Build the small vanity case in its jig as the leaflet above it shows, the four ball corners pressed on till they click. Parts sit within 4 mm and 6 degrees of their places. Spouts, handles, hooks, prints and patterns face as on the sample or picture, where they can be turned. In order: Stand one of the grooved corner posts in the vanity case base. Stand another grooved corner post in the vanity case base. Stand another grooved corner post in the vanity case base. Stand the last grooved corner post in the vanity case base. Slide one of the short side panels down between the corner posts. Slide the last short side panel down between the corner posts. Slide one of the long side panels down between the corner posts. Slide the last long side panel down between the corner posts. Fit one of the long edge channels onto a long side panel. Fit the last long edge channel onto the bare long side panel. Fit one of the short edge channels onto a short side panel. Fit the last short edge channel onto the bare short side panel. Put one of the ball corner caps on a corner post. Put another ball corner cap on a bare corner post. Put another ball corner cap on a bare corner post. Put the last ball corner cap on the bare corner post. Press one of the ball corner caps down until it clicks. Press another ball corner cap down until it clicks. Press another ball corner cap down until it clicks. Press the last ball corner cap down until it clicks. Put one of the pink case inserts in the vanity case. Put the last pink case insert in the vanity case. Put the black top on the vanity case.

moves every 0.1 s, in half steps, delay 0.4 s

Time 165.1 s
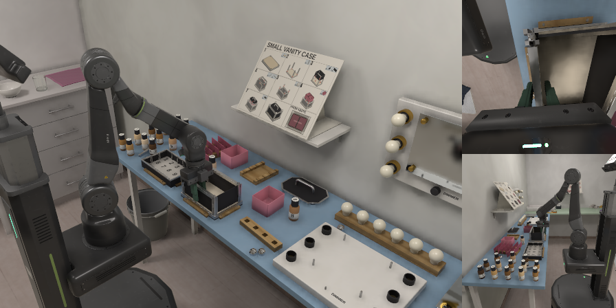C530 R473716547506600493573500568023e404593539

R497460500
R500444500
R500436500
R499434504
R498438513
R496456548
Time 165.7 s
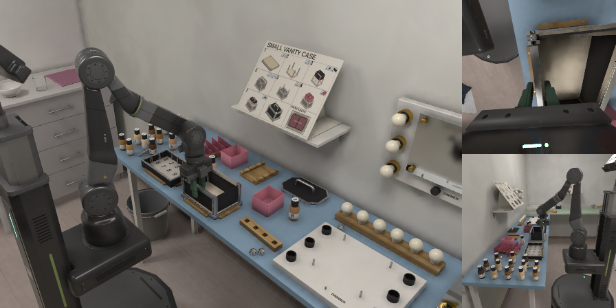C530 R472710547506600493573500568023e401592538

R493474583
R493488605
R492494609503498500500
R491496611507496500500
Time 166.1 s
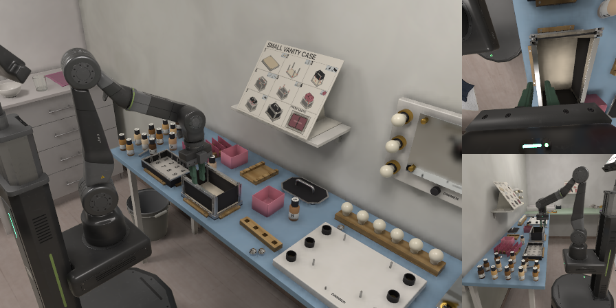C530 R472697549507600493573500568023e392591534

R493498612
R493500612506498499500
R492502614506498499500
R490500612506498502500
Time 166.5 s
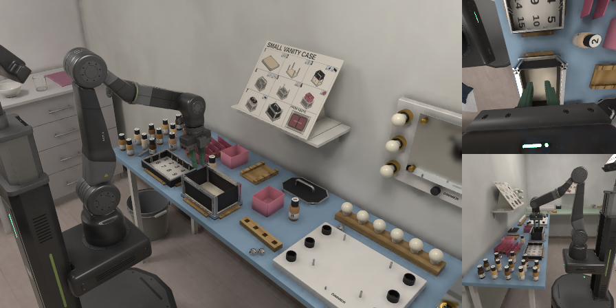C530 R471694568507600493573500568023e395591537

R491502611504498501500
R491502611504498501500
R491502611504498501500
R493500612506498499500
